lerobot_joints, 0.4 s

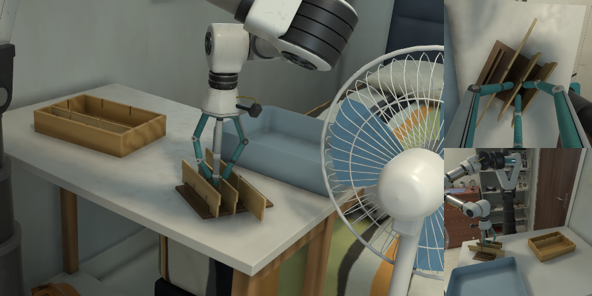R joints 25 70 -50 112 -117 76 77, 355 -325 57, 0 0 -100, -77 63 0, 25, tips 0 -19 199, 17 9 200, -16 10 199. Torso joints 473. Camera -721 -772 606, 86 35 -38, 40 -91 7
{"j1.pos": 25.3, "j2.pos": 70.1, "j3.pos": -50.4, "j4.pos": 111.6, "j5.pos": -116.7, "j6.pos": 76.0, "j7.pos": 76.8, "grip.pos": 14, "thumb_x.pos": 0.0, "thumb_y.pos": -18.7, "thumb_z.pos": 199.2, "index_x.pos": 16.5, "index_y.pos": 9.4, "index_z.pos": 199.6, "middle_x.pos": -16.4, "middle_y.pos": 9.6, "middle_z.pos": 199.3, "t1.pos": 472.8}

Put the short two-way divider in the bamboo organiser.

{"j1.pos": 25.2, "j2.pos": 70.0, "j3.pos": -50.5, "j4.pos": 111.6, "j5.pos": -117.0, "j6.pos": 75.9, "j7.pos": 77.0, "grip.pos": 11, "thumb_x.pos": 0.0, "thumb_y.pos": -14.7, "thumb_z.pos": 199.2, "index_x.pos": 11.5, "index_y.pos": 6.4, "index_z.pos": 199.6, "middle_x.pos": -12.4, "middle_y.pos": 7.6, "middle_z.pos": 199.3, "t1.pos": 472.8}
